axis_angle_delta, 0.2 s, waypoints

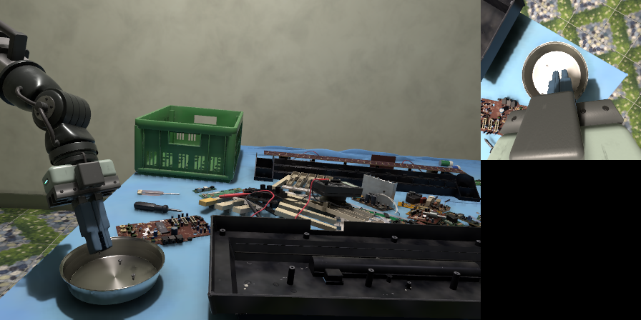R 588 -362 70, 38 -44 -81, -75 -66 0, 5. Camera 746 -846 342, 9 96 -26, 99 -7 8

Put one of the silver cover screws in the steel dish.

position: 0.0 0.0 -0.5; rotation: 0.41 -0.13 0.90 0.1; gripper: 0.0
